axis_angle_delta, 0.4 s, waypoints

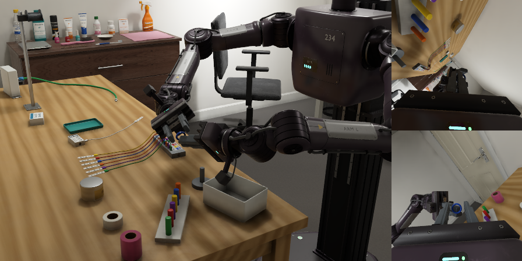R 669 33 205, 38 92 -2, 76 -32 -56, 34. L 664 57 188, 32 -92 -23, 67 5 74, 3. Camera 1201 907 626, -51 -77 -38, -83 56 0

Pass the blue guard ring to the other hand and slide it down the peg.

right position: 0.0 0.0 0.0; rotation: 0.46 -0.38 0.80 0.1; gripper: 1.4
left position: 0.0 0.0 0.0; gripper: 0.0
